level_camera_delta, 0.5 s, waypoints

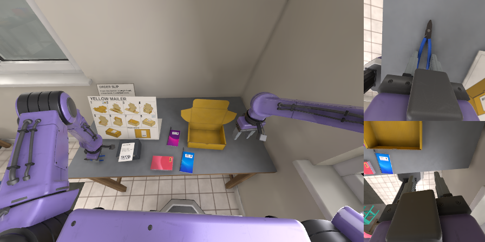R 282 500 306, -1 100 0, 99 1 13, 50. L -525 735 290, -34 94 -3, -7 1 100, 34. Base. Camera 754, 0 78 62, 100 0 0

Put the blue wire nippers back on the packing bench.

R500501501500500500500 L500503500501500499524 B500500500
